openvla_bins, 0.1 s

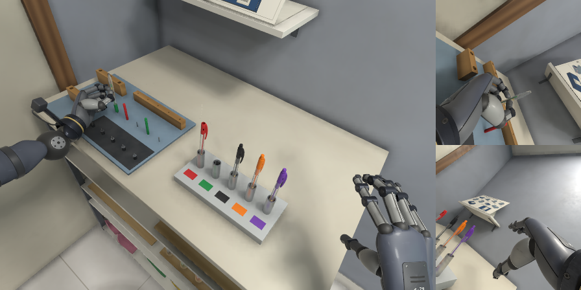R 227 112 432, -10 -37 92, 4 -93 -37, 96, tips 15 -12 123, 21 106 124, 4 106 125, -13 107 122, -28 104 102. L -300 -158 750, 83 -46 33, 56 58 -60, 0, tips 18 -35 107, 19 -54 108, 6 -44 64, -10 -43 57, -22 -41 52. Base. Camera 553, 8 -68 -72

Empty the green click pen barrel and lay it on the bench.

128 128 128 128 128 128 255 128 128 128 128 128 128 128 128 128 128 128 128 128 128 128 128 128 128 128 128 128 1 128 128 128 128 128 128 128 128 128 128 128 128 128 128 128 128 128 128
